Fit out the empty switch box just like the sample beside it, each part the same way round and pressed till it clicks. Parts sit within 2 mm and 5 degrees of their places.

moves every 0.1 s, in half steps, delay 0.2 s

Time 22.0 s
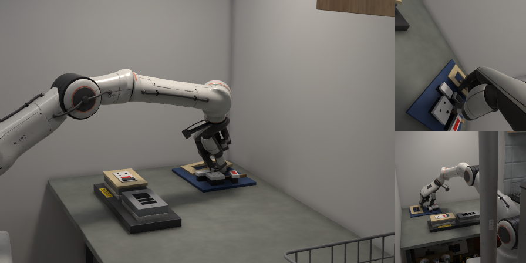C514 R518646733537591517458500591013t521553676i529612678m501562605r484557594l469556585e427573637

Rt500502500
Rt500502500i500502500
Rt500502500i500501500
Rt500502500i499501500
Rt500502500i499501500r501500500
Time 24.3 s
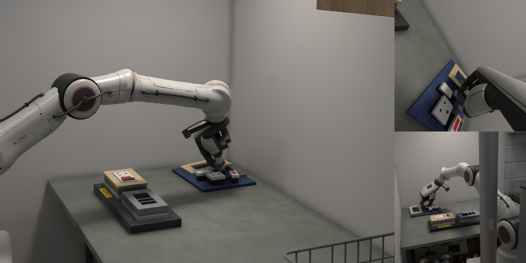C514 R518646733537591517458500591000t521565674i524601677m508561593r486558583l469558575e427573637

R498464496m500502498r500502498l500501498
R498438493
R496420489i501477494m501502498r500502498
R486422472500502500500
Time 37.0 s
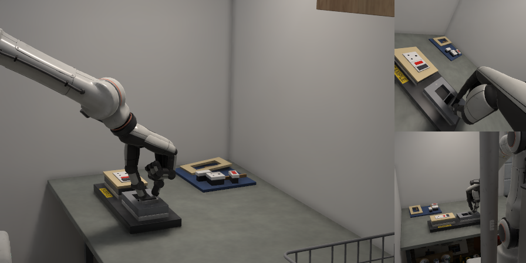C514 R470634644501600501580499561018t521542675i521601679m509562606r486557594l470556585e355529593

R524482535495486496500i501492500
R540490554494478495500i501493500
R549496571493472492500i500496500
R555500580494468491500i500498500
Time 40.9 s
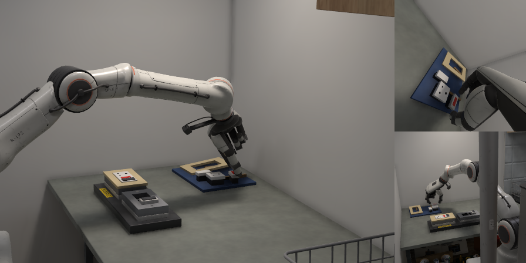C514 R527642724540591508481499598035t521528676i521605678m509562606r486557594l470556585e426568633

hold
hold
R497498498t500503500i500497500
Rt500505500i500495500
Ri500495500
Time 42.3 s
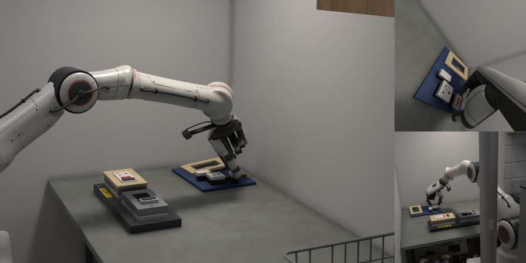C514 R527645724540591508481499598024t521534676i522596678m509562605r486557594l470556584e426568633

Rt503530491i504472491m500500495r500500496l501501496
Rr500500496
Rm500500496r500501496l500501497
R498494499i503471491m500500496r500501496l500501497
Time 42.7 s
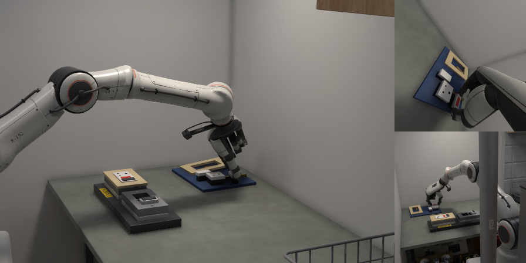C514 R528645724540591508481499598021t521536676i522595678m509562599r486557588l470557579e426568633

R500482497
R498464496m500500496r499501496l500501497
R496438495500502500500
R493422492500504500500m500501497r499501497l500501498
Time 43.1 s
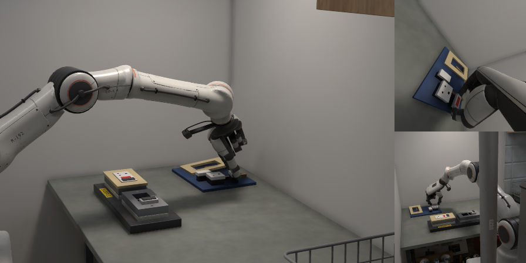C514 R528643724540591508481499598021t522536676i522595678m509562593r486558583l470558575e425567633

R484424481500510500500
R474444468500516500500m500502498r500502499
R462466454498524499500
R450486443497532500500
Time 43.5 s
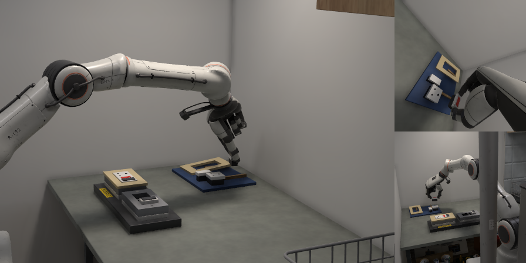C514 R525629721540591506486499599022t522536676i521595678m509563590r486559580l469559573e419559630

R443498436500536500500
R443498433500536500500
R444498431499536502500
R444498431497536500500
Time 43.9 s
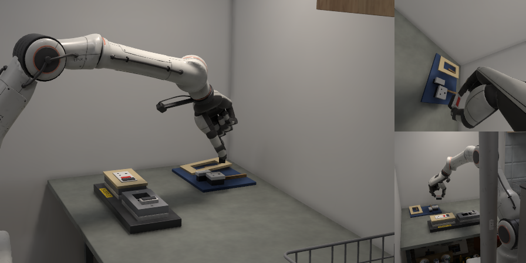C514 R515626708541591497510499599022t522536676i521595678m509564589r486560580l469559573e403543621

R444498431497538500500
R443496433497538500500
R446498435497536500500
R447498434497536500500
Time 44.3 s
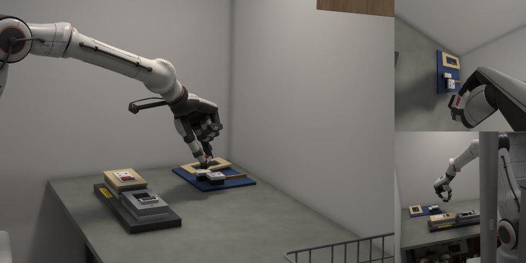C514 R502626693538591486537499593022t522536676i521595678m509564589r486560580l469559573e387534612

R448498432497536500500
R447496431497538500500
R447496431497538500500
R447496431497538500500
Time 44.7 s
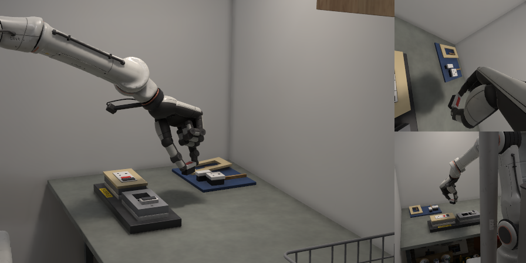C514 R491626678533592477560498580022t522536676i521595678m509564589r486560580l469559573e374530604

R447498431497538500500
R448498432497538500500
R450498436496536502500
R455498440496534502500
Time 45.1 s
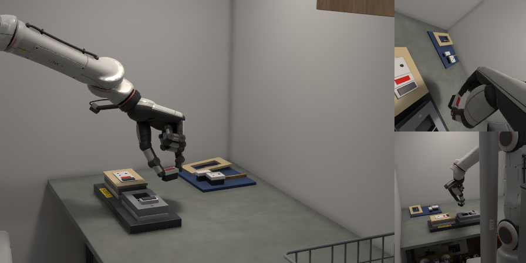C514 R478626663525592469580498560022t522536676i521595678m509564589r486560580l469559573e363529596

R464508451496528502500t502529492r499501499
R473516465497520500500
R487520483497510500500
R496518492
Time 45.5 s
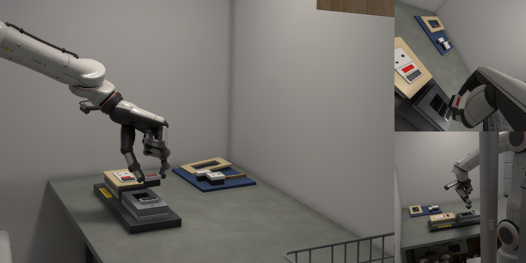C514 R469627652518592465591499542022t522536676i521595678m509564589r486560580l469559573e358529592

R500510497
R500504497499502502500
hold
hold
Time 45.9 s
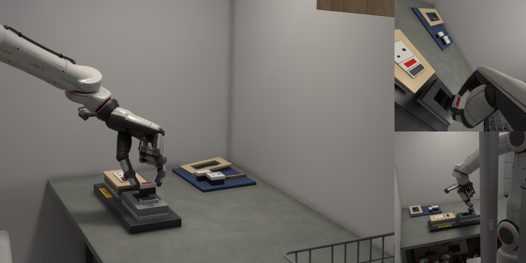C514 R468630650516591463592499538022t521536676i521595678m509564589r485561580l469559573e359529592

R500498500
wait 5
R501500498
hold
hold
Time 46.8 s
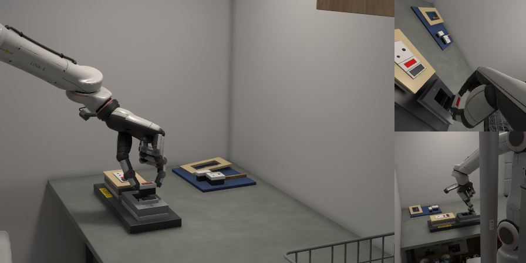C514 R468630650515591463593500537022t521536676i521595678m509564589r485561580l469559573e359529592

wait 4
R496504499500496500500
R493510500502494501500
R493514500
R497514498
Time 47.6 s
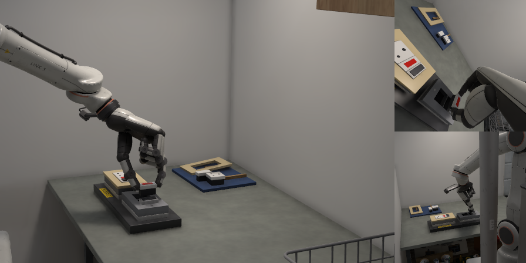C514 R467631650516591463592500539022t521536676i521595678m509564589r485561580l469559573e359529592

R498514499
R500514497500500500500
R500514497
R500514497
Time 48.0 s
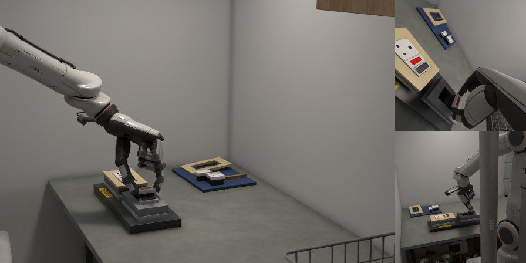C514 R467634650516592463592500540022t521536676i521595678m509564589r485561580l469559573e359529593

R500514497
R500514497
R500514497
hold
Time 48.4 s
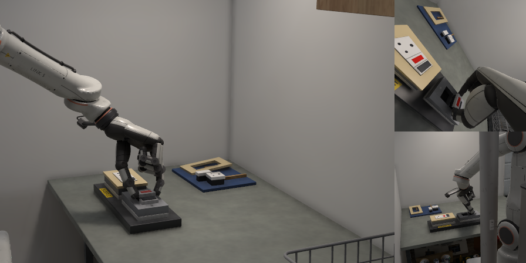C514 R467636650516592463592500540022t520536676i521595678m509564589r485561580l469559573e360529593

hold
hold
hold
R500502497t503522495i504478494
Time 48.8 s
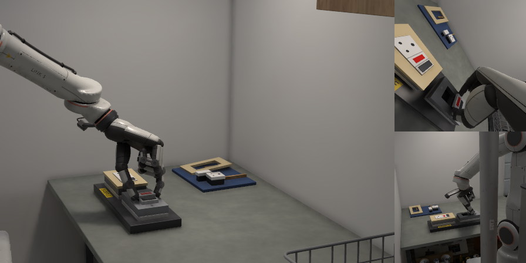C514 R467637650516592463592500540022t520536676i521596678m509564589r485561580l469559573e361529594

R498500499t501507499i501492499
Rt500499500i500501500l500500501
R500498500t500499500l500500501
R500488497t500498500i500501500l501500500
R500478497t500498500i500502500l501500500
R498470499t500495500i500505500m500499503r500499502l501499501
R498474499t501496500m500499508r500500505l500499502
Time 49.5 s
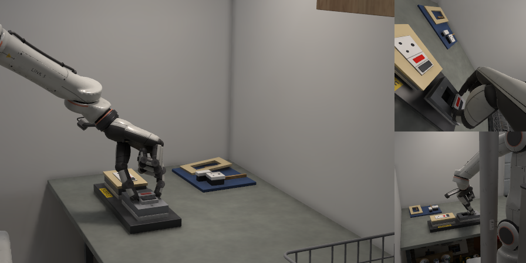C514 R467636650516592463592500540026t520534676i521598678m509564589r485561580l469559573e360529593

R500484497t501498500m500497511r500498505l501497507
R501494498m500498510r500498509l501498505
Rm500500508r500498508
Rt501500500m500500503r500499507l501500502
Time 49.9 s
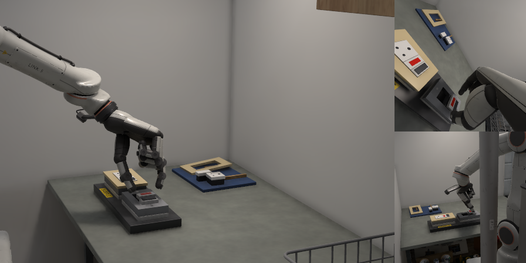C514 R467632650516592463592500540031t520530676i521603678m509562596r485560584l469558576e358529592

R498500499502500501500t501503500i500496500m500501504r500499504l501499506
R501498496509500504500t501508500i500490500
R503498492518500509500t500511500i500487500
R504498488524500511500t500511500i501487499
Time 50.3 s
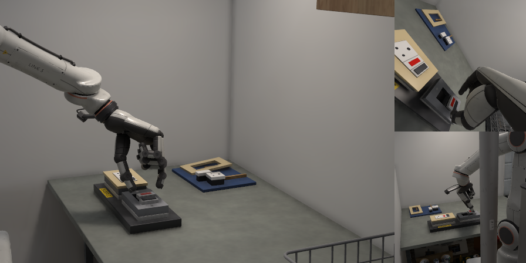C514 R467632650515592464592500540029t521531676i521601678m509561604r486557593l470555583e358529591

R504496491526500512500t500510500
R504496491526500512500t500509500i500494500
R503498492527500510500t500502500
R502498491526500509500t500503500i500497500
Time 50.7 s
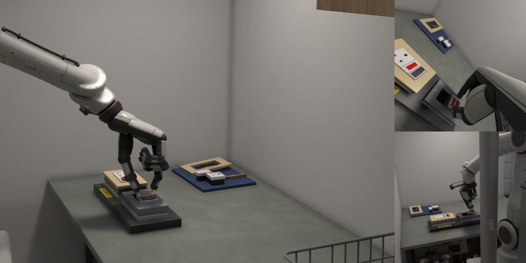C514 R467632649507598481592501540009t522545676i522587678m509562606r486557594l470555585e354529590

R503500492523500509500t500504499i501495499m500500499l500500499
R504508495515500506500t501517495i502484494m500500496r500501497l501501497
R501514498t500501500i500498500m499500500r501500500l501500500
R497522498t501509497i502491497m500500498r500500498l501500499
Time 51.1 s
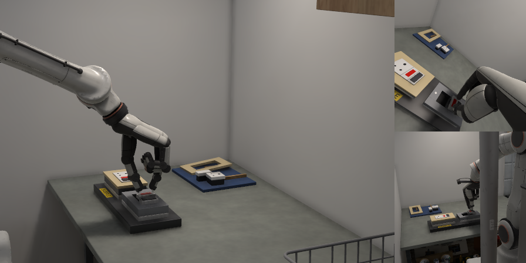C514 R468632649500600499592500540001t522550676i523582678m509562605r486557593l469555584e353530591

R497524498t499493503i498508503m500500502r500500502l500500502
R496530495i499508502l500500501
R495538494t498493503i498510503
R495540494t498491503i498512504
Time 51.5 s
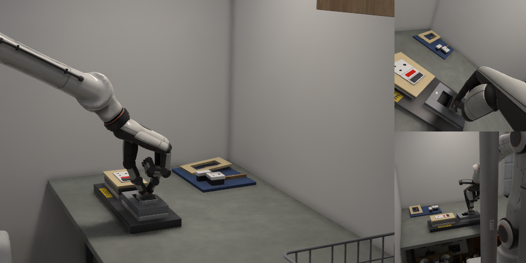C514 R468634649501600500592499540000t523555675i524575676m509562604r486557593l470556584e353529591

R495540494t498491502i497514504
Rt498489503
Rt498488503i498512503
Rt498487503
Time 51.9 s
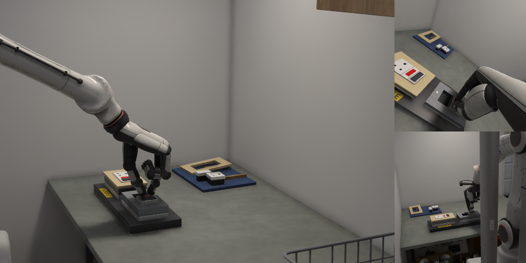C514 R468635649501600501592499540000t522555675i523579677m509562605r486557594l470555585e354529592

Rt498486503i498513503
Rt498485503i498514503
Rt498484504i497515504
R495532496t498480504i497519504
R497512498t498473503i496526503
R498490499t498464502i496534502
R502480501t499469499i498530499
R505468506t501493498i501506498
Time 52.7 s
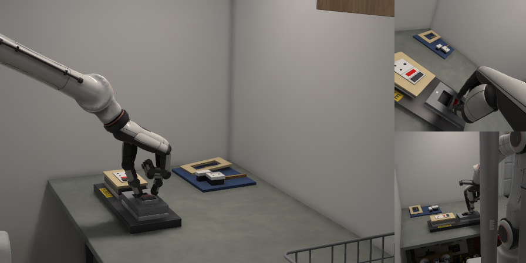C514 R468635649500600500592500540031t520530678i520603680m509562605r486557594l470555585e353530591

R511476518500500500500t502505499i502495499
R522482531502500501500t501510500i501491500
R536490552503502502500
R547498567504502501500
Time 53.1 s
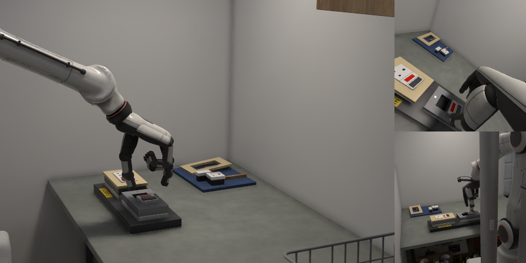C514 R470629653500600500592500540038t521525677i521607678m509562605r486557594l470555585e356529592

R553502579504502501500i500499500
R555500580504502501500
R557498582507502500500
R557498582507502500500
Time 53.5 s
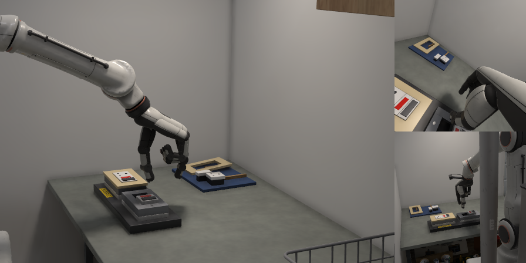C514 R481629669497600502592501539035t521528677i521606678m509562605r486557594l470555585e371529601

R554498582507502500500
R555498583507502498500
R555498580507502498500
R557498582508502499500
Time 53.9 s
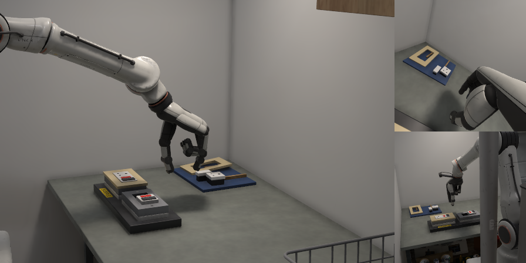C514 R493629688496600506593502537034t521528677i521606678m509562605r486557594l470555585e386534611

R557498582507502500500
R554498582507502500500
R551502575507502498500
R546510566507502498500
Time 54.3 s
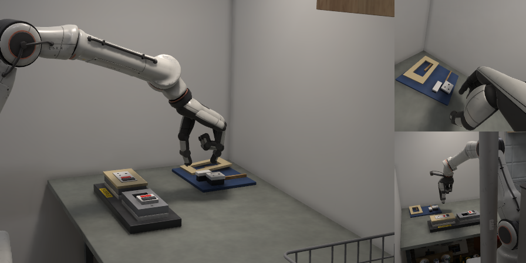C514 R506629707494599509593502536034t521528677i521606678m509562605r486557594l470555585e400542623

R536522552
R525532533504502498500
R513528517
R505518504
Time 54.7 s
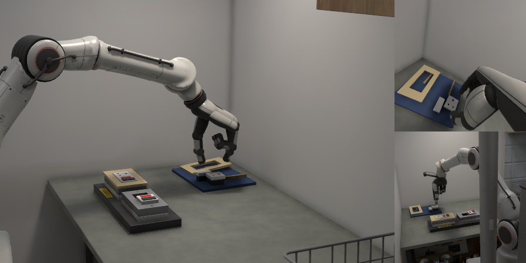C514 R514635719494599511593502535034t521528677i521606678m509562605r486557594l470555585e409551632

R500508497
hold
hold
hold
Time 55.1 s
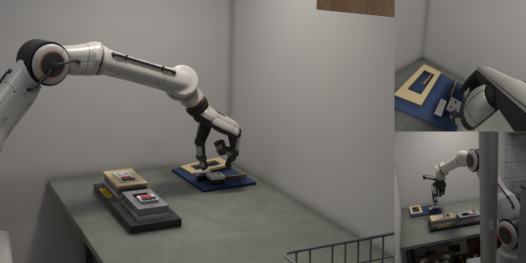C514 R514638720495599512594500535034t521528677i521606678m509562605r486557594l470555585e409552632

R500498497
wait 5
R497496498
hold
hold
hold
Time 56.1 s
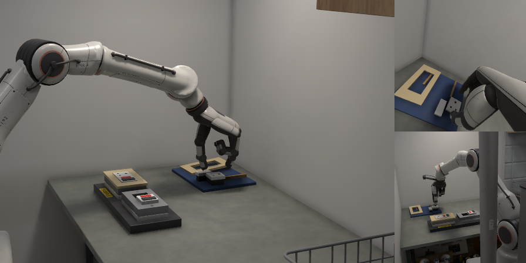C514 R514637720495599512594500535034t521528677i521606678m509562605r486557594l470555585e409551632

R498508496502500501500
R498518493
R498526493
R498526496501500498500
R498524499
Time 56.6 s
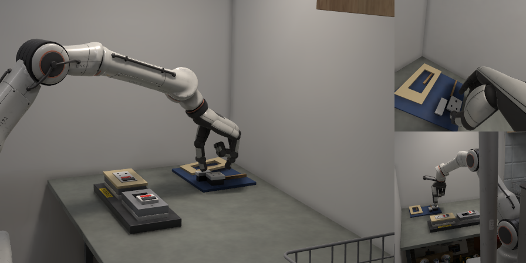C514 R514640719495599513594500535034t521528677i521606678m509562605r486557594l470555585e410552632

R498516499
R500506497
hold
hold
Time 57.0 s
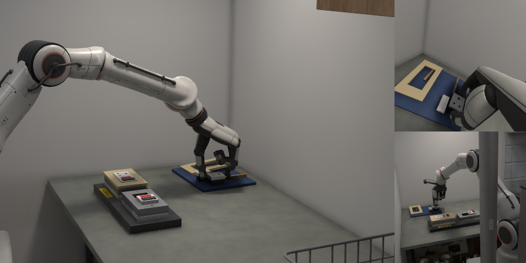C514 R514645719495599513594500535034t521528677i521606678m509562605r486557594l470555585e410552633

hold
Rt500505500i500494500
hold
Rt500505500i500494500
Rt500505500i500494500
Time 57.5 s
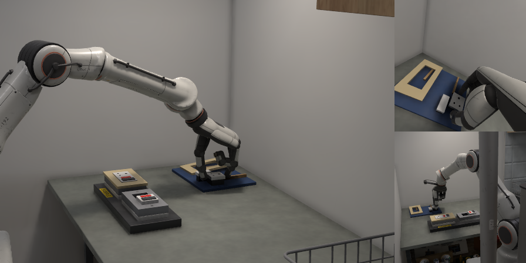C514 R514645719495599513594500535029t521531677i521602678m509562605r486557594l470555585e410552633

Rt500504500i500494500
Rt500505500i500494500
Rt501505499i501493499
Rt501517496i502483495m500500496r500500496l500501497
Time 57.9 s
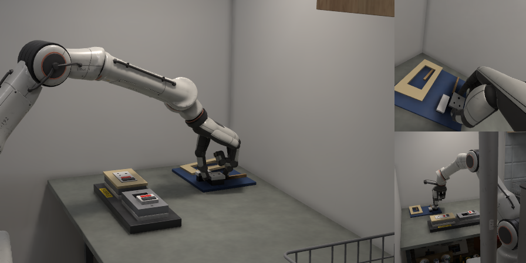C514 R514645719495599513594500535024t521535677i521597679m509562605r486557594l470555585e410552633

Rt502527492i504473491l501501496
Rt502530491i504471490m500500495r500500496
Rt503531491i504470491m500500495r500500496l501501496
Rr500500496
Rm500500496r500501496l501501497
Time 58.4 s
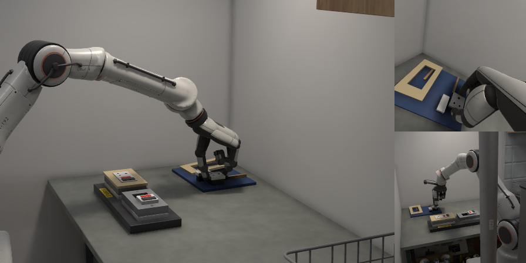C514 R514645719495599513594500535021t521536676i522595678m509562601r486557590l470556581e410552633

Rm500500496r500501496l500501497
hold
R498490499i505470490m500500496r500501496l500501497
R498476499m500500496r499501496l500501497
